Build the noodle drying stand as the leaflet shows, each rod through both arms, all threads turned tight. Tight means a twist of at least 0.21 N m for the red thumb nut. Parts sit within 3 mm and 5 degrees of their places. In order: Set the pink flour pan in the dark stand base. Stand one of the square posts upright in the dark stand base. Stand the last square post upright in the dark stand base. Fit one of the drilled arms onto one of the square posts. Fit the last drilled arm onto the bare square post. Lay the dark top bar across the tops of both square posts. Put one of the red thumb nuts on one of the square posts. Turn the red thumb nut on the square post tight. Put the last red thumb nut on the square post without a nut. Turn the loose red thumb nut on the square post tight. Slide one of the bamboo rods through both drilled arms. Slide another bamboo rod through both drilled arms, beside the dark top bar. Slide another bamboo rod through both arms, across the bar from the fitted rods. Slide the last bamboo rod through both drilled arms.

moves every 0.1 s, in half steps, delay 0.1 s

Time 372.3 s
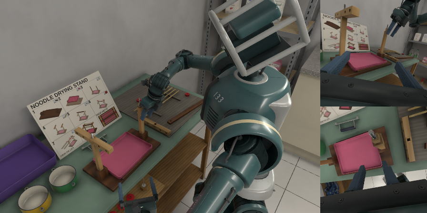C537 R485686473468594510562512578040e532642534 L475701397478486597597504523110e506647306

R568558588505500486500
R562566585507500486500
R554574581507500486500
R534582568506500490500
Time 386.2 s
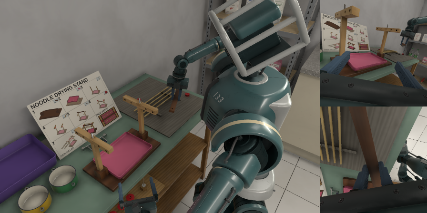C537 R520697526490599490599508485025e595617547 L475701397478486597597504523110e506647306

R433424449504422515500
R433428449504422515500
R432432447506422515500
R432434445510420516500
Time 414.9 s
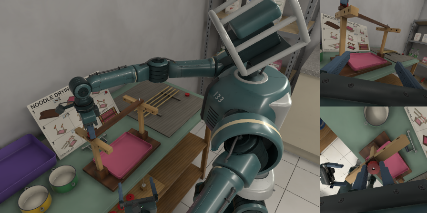C537 R432668426500600502464498593029e498617462 L475701397478486597597504523110e505647306

R500500500498624501500e500494506
R499500498498624501500
R499500498498624501500
R499500498498624501500
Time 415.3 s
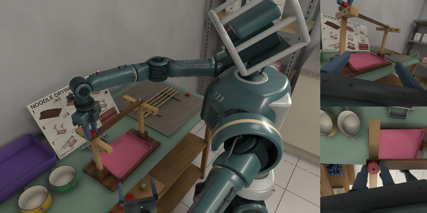C537 R433668427499600502550499586029e498617463 L475701397478486597597504523110e505647306

R499500498498624501500
R499500498498624501500
R499500498498624501500e502494506
R499500498499624502500
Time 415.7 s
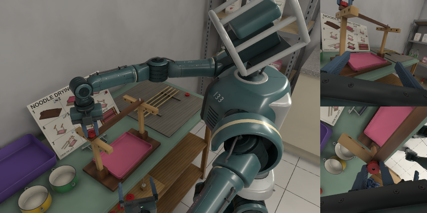C537 R433668426499600502599500516029e498618463 L475701397478486597597504523110e505647306

R498500501500618500500
R498500501500576500500
hold
R500500500501504502500
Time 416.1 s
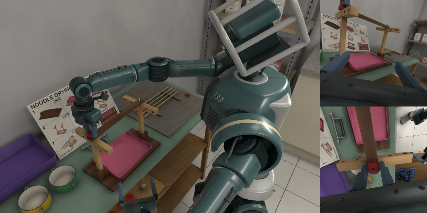C537 R432668426499600501582502443029e498617463 L475701397478486597597504523110e506647306

R500500500
hold
R500500500500500500500
hold
hold
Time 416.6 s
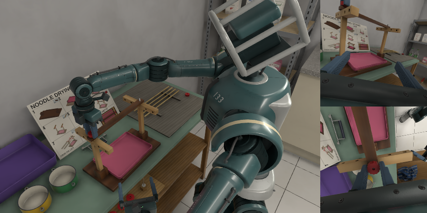C537 R433668426499600501581502441029e498617464 L475701397478486597597504523110e506647306

R498500501500452500510
R499500502500402500508
R501500502500378500500
R501500502500376500500
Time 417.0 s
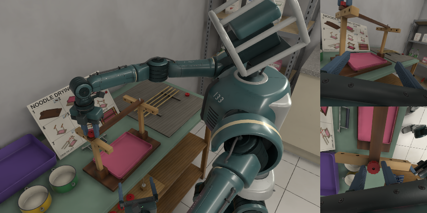C537 R433668426499600501598501482037e498617464 L475701397478486597597504523110e506647306

R498500501500376500500e501496496
R498500501500376500500
R500500500500376500500
R500500500500376500500
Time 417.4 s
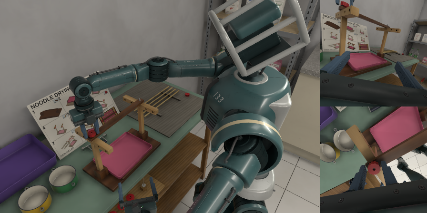C537 R432668427499600501576500565037e498617464 L475701397478486597597504523110e506647306

R500500500500376500500
R500500500500376500500e501492498
R499502498500376500500
R498500501501376502500
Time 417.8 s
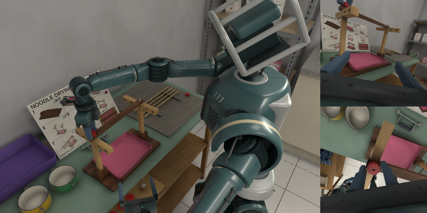C537 R432668427499600501497499600037e498617463 L475701397478486597597504523110e506647306

R499500498500376500500
R500500500502376499500
R501500498502376499500
R500500500500376500500
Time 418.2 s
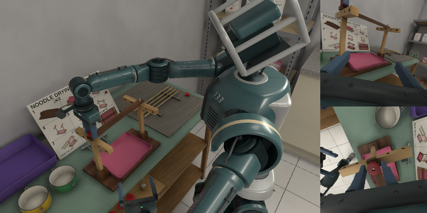C537 R432668426500600502420499561037e498617462 L475701397478486597597504523110e506647306

R500500500500376500500e501498502
R500500500500376500500
R500500500500376500500
R500500500500376500500
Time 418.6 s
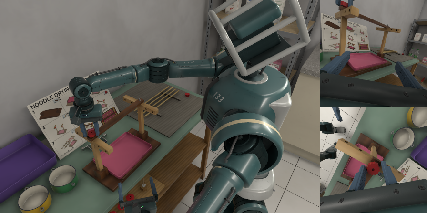C537 R432668426499600502403500476037e498617462 L475701397478486597597504523110e505647306

R500500500500376500500e501494504
R500500500500376500500
R500500500500376500500
R500500500500392500463
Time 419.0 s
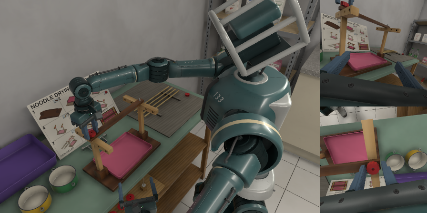C537 R432668426499600502457501410037e498617463 L475701397478486597597504523110e506647306

R500500500500476500500
R500500500500566500500
R500500500500614500500
R500500500500622500500e502492499
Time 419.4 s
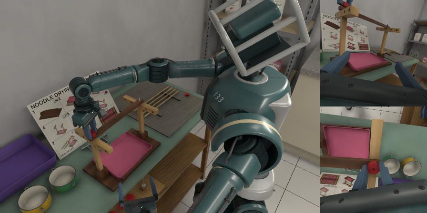C537 R432668426499600502457502410027e498618463 L475701397478486597597504523110e506647306

R500500500500624500500
R498500501500624500500
R498500501500624500500
R500500500500624500500
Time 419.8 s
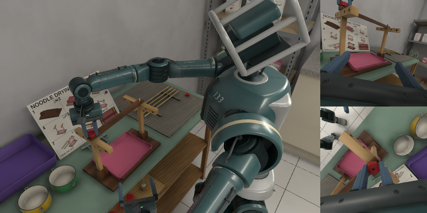C537 R432668426500600502403500476027e498617462 L475701397478486597597504523110e506647306

R500500500499624502500
R500500500499624502500
R498500501498624501500e499498502
R498500499500624500500
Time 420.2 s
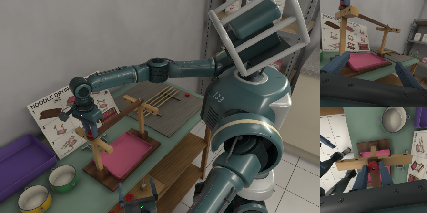C537 R433668427500600502420499560027e498618463 L475701397478486597597504523110e506647306

R499500498500624500500
R500500500501624502500
R500500500499624502500e497494511
R498500501498624501500
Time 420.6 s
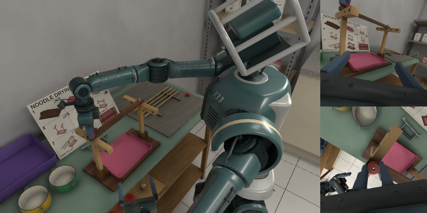C537 R433669426500600502497498600027e498618462 L475701397478486597597504523110e505647306

R498500501500624500500
R499500498501624502500
R500500500501624502500
R498500501498624501500
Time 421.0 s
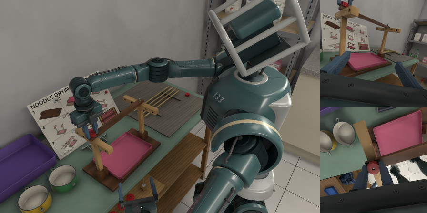C537 R433669426499600501576499565027e498617463 L475701397478486597597504523110e506647306

R498500501500624500500e502498501
R499500498501624502500
R499500498501624502500
R500500500500616500500
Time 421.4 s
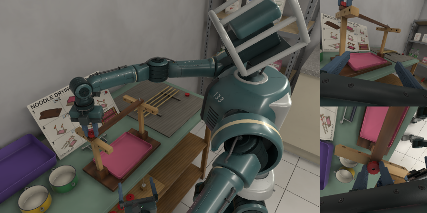C537 R433669426499600501598501483027e498618464 L475701397478486597597504523110e506647306

R498500501500576500500e501494498
hold
R500500500
hold
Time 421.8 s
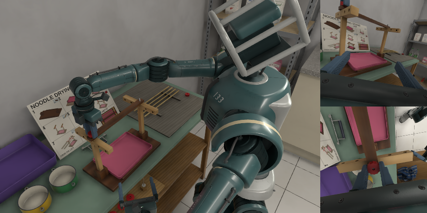C537 R432669426499600501581501442027e498617463 L475701397478486597597504523110e506647306

hold
R500500500500454500510
R500500500501406502500
R500500500501382502500
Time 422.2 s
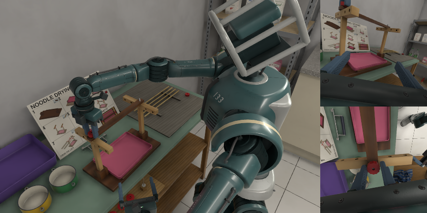C537 R433669426499600501592501460036e498617464 L475701397478486597597504523110e506647306

R500500500500380500500
R500500500500380500500
R500500500500380500500e499494498
R501500502500382500500
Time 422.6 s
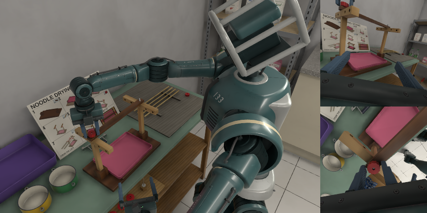C537 R433669426499600501590501544037e498618464 L475701397478486597597504523110e506647306

R499498502500382500500
R498500501500380500500
R499500498500380500500
R499500498502380499500
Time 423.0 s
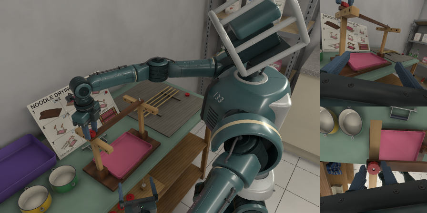C537 R432668427499600501526500597037e498618464 L475701397478486597597504523110e506647306

R500500500502380499500e502494493
R500500500500380500500 Le500500500
R500500500500382500500
R500502500500382500500e499502496
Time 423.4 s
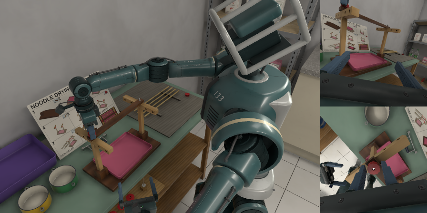C537 R432669427500600501444499583037e498617462 L475702397478486597597504523110e505647306

R499496498500380500500
R500500500500380500500
R500502500500380500500
R500500500500380500500e501498504
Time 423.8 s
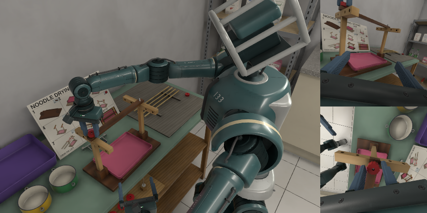C537 R432668426500600502401500512037e498618462 L475701397478486597597504523110e506647306

R500500500500382500500
R500498500500382500500
R500500500500380500500
R500500500500380500500e502494506
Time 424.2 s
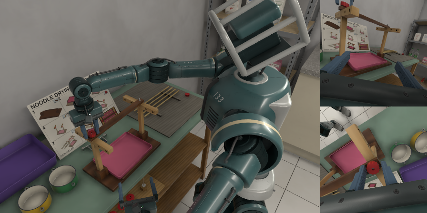C537 R432668426500600502426501433037e498618462 L475701397478486597597504523110e506647306

R500500500500382500500
R500498500500382500500
R502500499500396500463
R500500500500476500500
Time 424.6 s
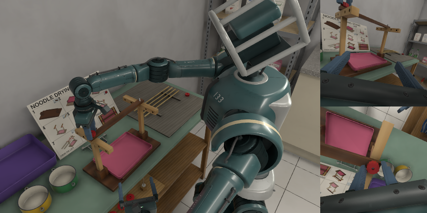C537 R433668426499600502502502400037e498617463 L475701397478486597597504523110e506647306

R500500500500564500500
R499500498500612500500e501496496
R499500498500622500500
R500500500500622500500
